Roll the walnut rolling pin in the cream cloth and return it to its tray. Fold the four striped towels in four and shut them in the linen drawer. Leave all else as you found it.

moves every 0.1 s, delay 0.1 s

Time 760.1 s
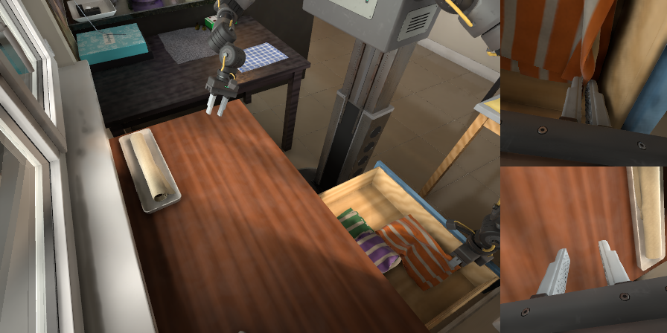C549 R466665460464585461424449459039e480603553 L666723337500600500589500546007e667593354

L498498499
L499496498
L500489499
L499482500
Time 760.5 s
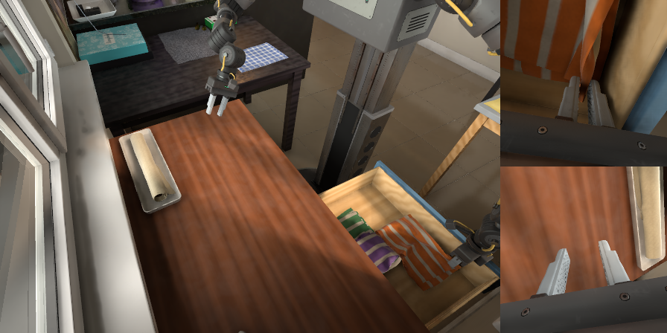C549 R465665460464585461424449459039e480603553 L665722336500600499589500546012e667592353

L497473500
L496469500501500500508
L492465498
L488464497500500500518
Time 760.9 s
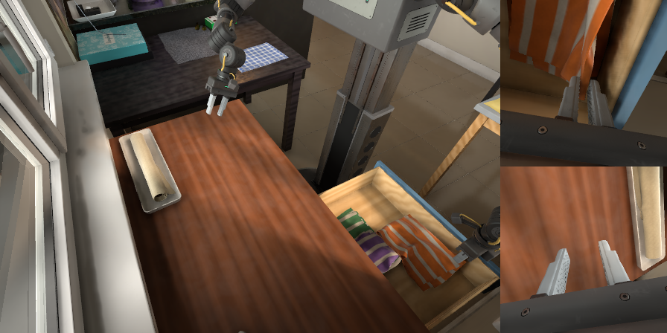C549 R466665460464585461424449459039e480603553 L664711336500600500589500546013e670582348

L482465496
L479470495
L485481496
hold
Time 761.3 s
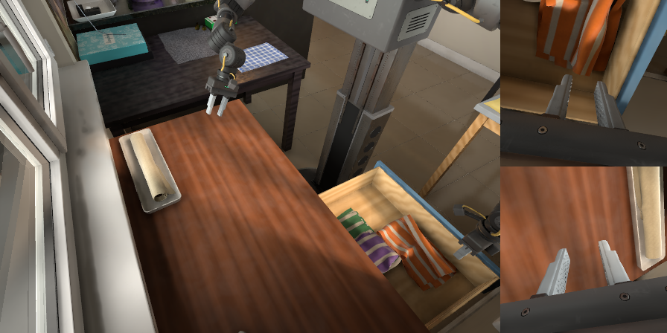C549 R465665460464585461424449459039e480603553 L657698335500600499589500546030e668568340

hold
hold
hold
hold
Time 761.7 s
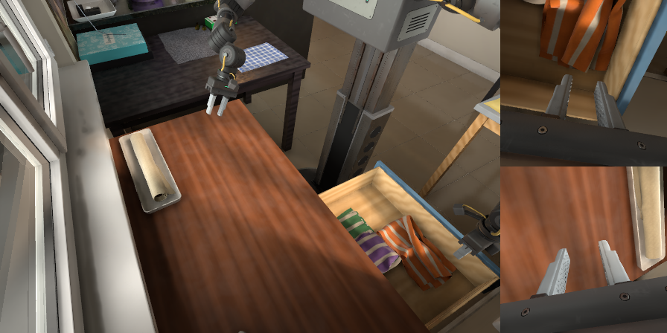C549 R466665460464585461424449459039e480603553 L657698334500600499589500546030e668566339

hold
hold
hold
hold
L498505500500502500500
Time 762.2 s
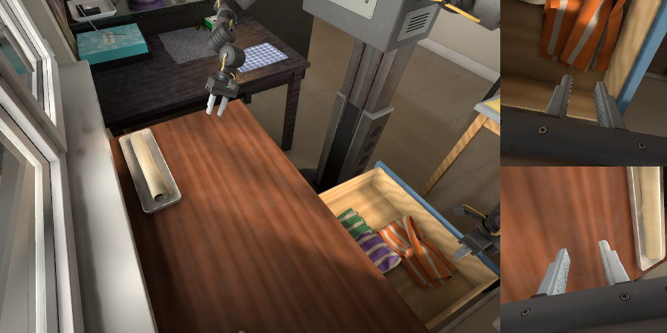C549 R466665460464585461424449459039e480603553 L657698334500600500589500546030e668566339

L494511499500504500503
L490520498501505500500
L487527498501506500504
L486532498500507500500
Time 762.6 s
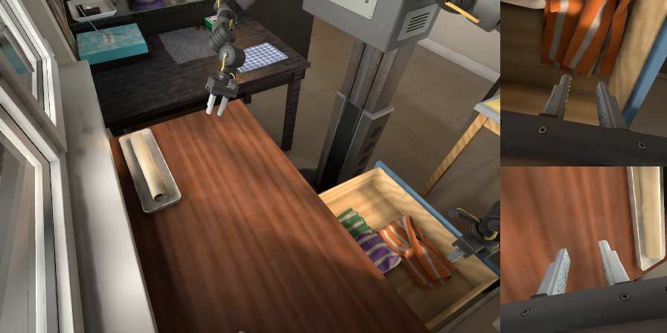C549 R465665460464585461424449459039e480603553 L654703334500600500591500541034e668571341

L486534498500507500500
L488532498500507500500
L491529499500505500500
L495525500500503500500
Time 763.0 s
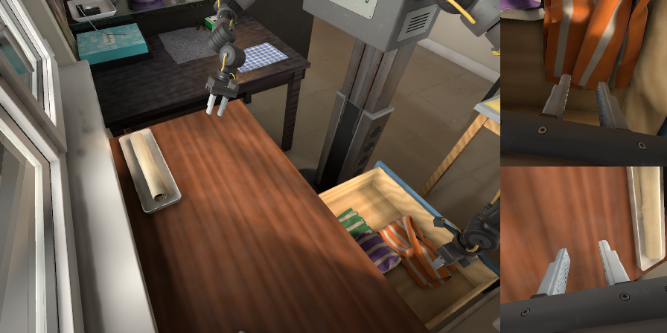C549 R466665460464585461424449459039e480603553 L649717333500600501595500532034e664586346

L497523500
L498521500
L499519500
L499514500
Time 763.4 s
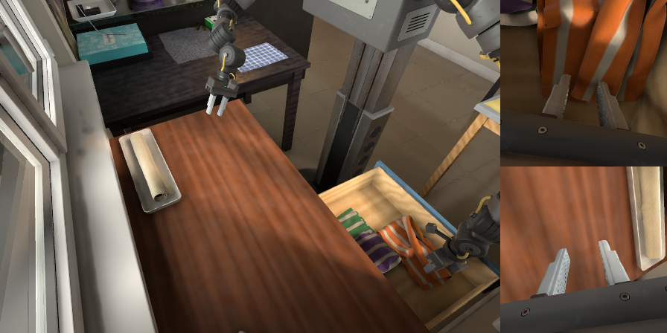C549 R466665460464585461424449459039e480603553 L648725333500600501595500530034e660596350

L500510500
L500505500
hold
hold
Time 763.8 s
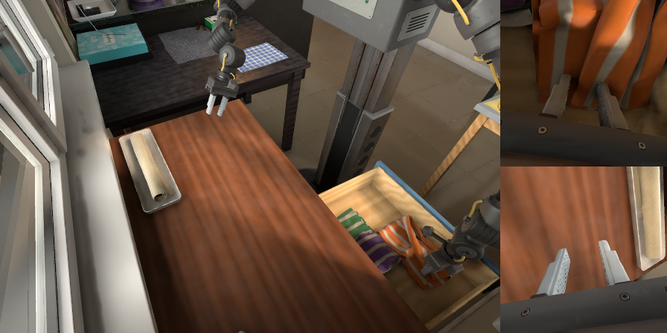C549 R465665460464585461424449459039e480603553 L647730333500600501595500530034e657601352

hold
L500500500
L500502500
L500503500
L500503500499500500500
L500503500
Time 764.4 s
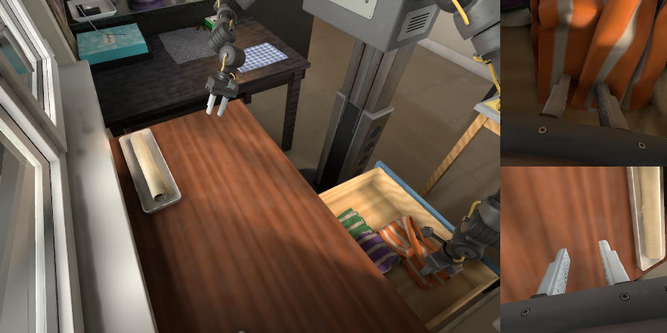C549 R466665460464585461424449459039e480603553 L647730333500600501595500530034e656602353

L500503501
L500503500
L501503500
L500503500
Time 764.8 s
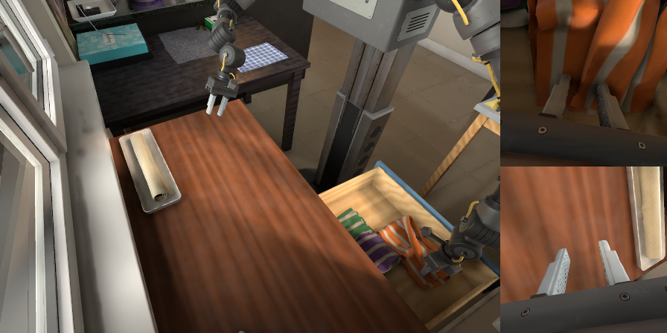C549 R466665460464585461424449459039e480603553 L647731333500600500595500530034e656603354

L500500500
hold
hold
hold
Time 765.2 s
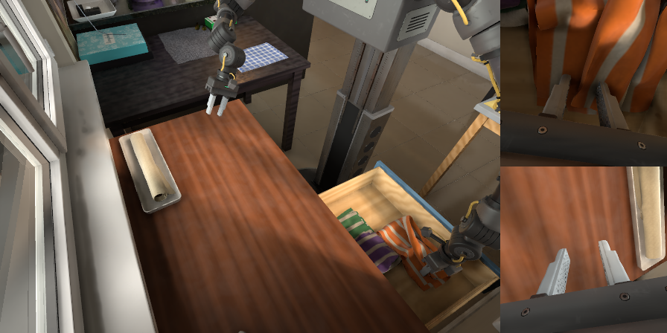C549 R465665460464585461424449459039e480603553 L647732333500600500595500530034e655603354

hold
hold
L500500500500501500495
L500500500500501500490
hold
